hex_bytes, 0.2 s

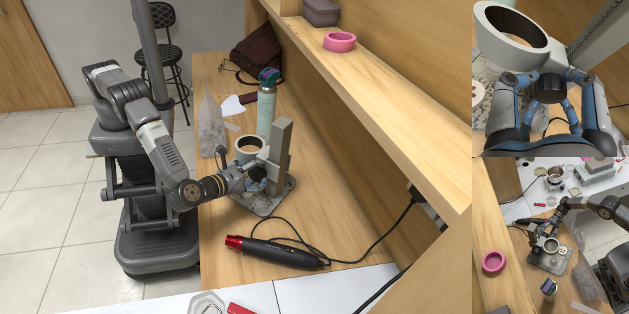R 47 545 517, 75 31 59, 56 18 -81, 47, tips 0 -32 123, 30 0 123, 0 29 123, -29 0 123. Camera 674, -1 68 73, 100 2 0

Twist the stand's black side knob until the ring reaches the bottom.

7D680480572F8D650BBEE800800800800800800800800800800800800
